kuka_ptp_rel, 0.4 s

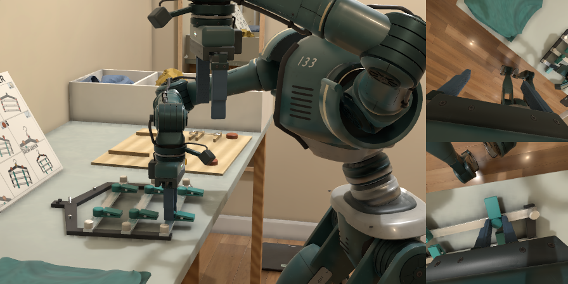R joints 70 25 -83 109 72 -94 -79, 379 -46 32, 0 0 -100, 32 95 0, 23. L joints 145 63 -115 103 -61 109 -140, 371 330 345, 0 0 -100, 0 -100 0, 110. Torso joints 346. Base. Camera 586 1377 556, -20 -95 -25, -98 20 2

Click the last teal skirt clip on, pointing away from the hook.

R: PTP_REL {A1 0.35, A2 0.02, A3 0.38, A4 0.25, A5 0.49, A6 -0.45, A7 0.14}
R: GRIP(13.3)
L: PTP_REL {A1 -0.04, A2 0.06, A3 -0.03, A4 0.10, A5 -0.05, A6 -0.08, A7 0.02}
